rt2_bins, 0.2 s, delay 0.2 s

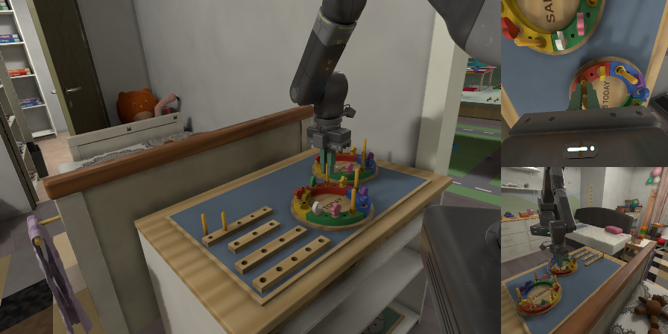R 521 296 83, 0 0 -100, -52 -86 0, 8. Base. Camera -276 232 439, 87 32 -39, 31 -95 -9

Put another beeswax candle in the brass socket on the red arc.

0 128 128 126 128 128 128 255 128 128 128
